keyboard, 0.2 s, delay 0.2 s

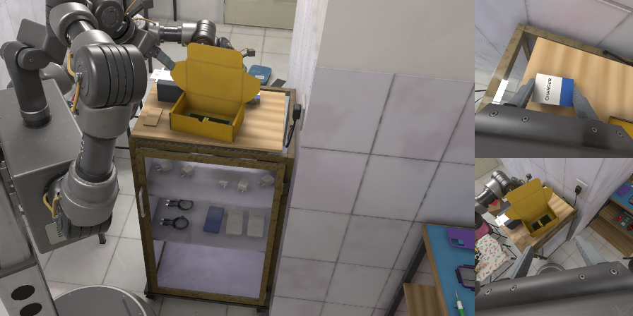R -168 589 1027, 46 76 45, 77 -9 -63, 82. L 103 952 1446, 61 79 -5, -5 -2 -100, 70. Base. Camera 1970, 3 66 75, 100 -5 0

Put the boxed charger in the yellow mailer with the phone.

L> a35 r18 w4 e1 x5
